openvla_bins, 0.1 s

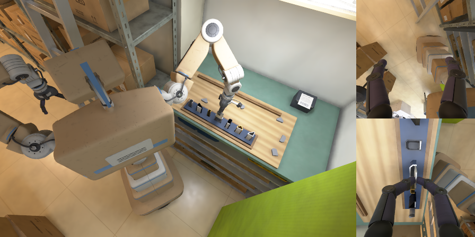R 257 -38 1006, -2 54 84, -57 68 -45, 0, tips 0 -7 145, 0 7 146. L -627 -61 891, 0 53 85, 89 -39 24, 126, tips 0 75 146, 0 -74 147. Base. Camera 979, 0 -53 -85

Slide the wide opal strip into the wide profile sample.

128 132 134 128 128 128 0 128 126 130 128 131 131 128 128 128 128 128 128 255 128 128 128 128 128 128 128 128 128
